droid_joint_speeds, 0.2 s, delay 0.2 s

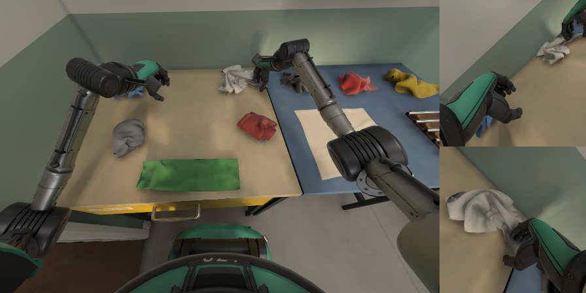R joints 66 17 -31 60 33 -63 3, 739 -173 796, 5 1 -100, 97 24 6, 44, tips 15 17 124, 21 76 125, 4 76 125, -13 76 122, -28 79 109. L joints 32 34 -14 120 27 -70 20, 587 189 883, 33 -8 -94, -92 19 -34, 41, tips 15 -19 124, 21 -75 125, 4 -75 125, -13 -76 122, -28 -78 109. Torso joints 174. Base. Head 0 46. Camera 169 0 1201, 52 0 -85, 0 -100 0

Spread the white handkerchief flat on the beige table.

[0.00, 0.01, 0.00, 0.02, 0.00, -0.01, 0.01, 0.54, 0.000, 0.000, 0.000, 0.000, 0.000, 0.000, 0.000, 0.000, 0.000, 0.000, 0.000, 0.000, 0.000, 0.000, 0.000, 0.00, 0.00, 0.01, 0.01, 0.00, 0.00, 0.00, 0.57, 0.000, 0.000, 0.000, 0.000, 0.000, 0.000, 0.000, 0.000, 0.000, 0.000, 0.000, 0.000, 0.000, 0.000, 0.000, -0.001, 0.000, 0.000, 0.00, 0.00, 0.00]
